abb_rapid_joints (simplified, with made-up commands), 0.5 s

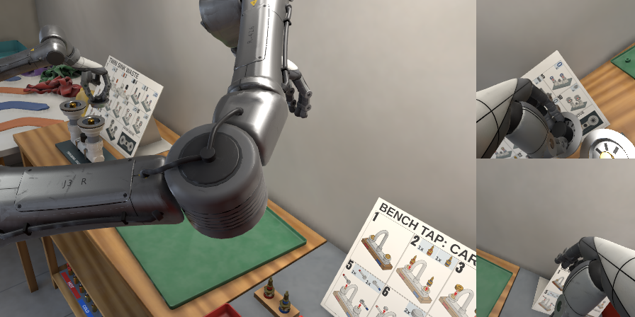R joints 88 54 -49 90 -111 94 -130, 667 -140 489, 0 0 -100, 100 0 0, 104, tips 9 -10 133, 25 112 135, 7 113 135, -11 113 131. L joints -14 67 24 115 59 -73 24, 477 638 247, 1 -1 -100, -97 -22 -1, 21, tips 15 -31 134, 26 -69 135, 6 -68 135, -11 -46 60. Torso joints 853. Base. Camera 239 -785 843, 42 75 -51, 88 -46 5
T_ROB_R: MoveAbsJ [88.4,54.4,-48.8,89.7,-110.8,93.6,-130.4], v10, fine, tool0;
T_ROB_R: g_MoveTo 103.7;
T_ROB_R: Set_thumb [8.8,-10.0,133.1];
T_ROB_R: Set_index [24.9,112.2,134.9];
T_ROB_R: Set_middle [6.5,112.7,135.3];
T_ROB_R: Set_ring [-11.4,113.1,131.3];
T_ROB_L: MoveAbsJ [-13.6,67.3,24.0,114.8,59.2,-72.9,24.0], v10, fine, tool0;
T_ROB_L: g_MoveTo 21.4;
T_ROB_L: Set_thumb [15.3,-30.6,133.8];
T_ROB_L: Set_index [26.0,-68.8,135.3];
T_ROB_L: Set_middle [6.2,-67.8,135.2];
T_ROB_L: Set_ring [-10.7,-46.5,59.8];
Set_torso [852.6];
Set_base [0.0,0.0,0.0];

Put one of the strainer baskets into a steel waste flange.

T_ROB_R: MoveAbsJ [88.3,54.4,-48.8,89.6,-110.8,93.6,-130.5], v10, fine, tool0;
T_ROB_L: MoveAbsJ [-20.6,64.8,33.2,109.1,53.4,-74.7,29.2], v300, fine, tool0;
T_ROB_L: g_MoveTo 6.5;
T_ROB_L: Set_thumb [15.3,-42.7,130.8];
T_ROB_L: Set_index [24.9,-62.0,133.5];
T_ROB_L: Set_middle [6.1,-62.3,133.3];
T_ROB_L: Set_ring [-10.6,-45.7,60.4];
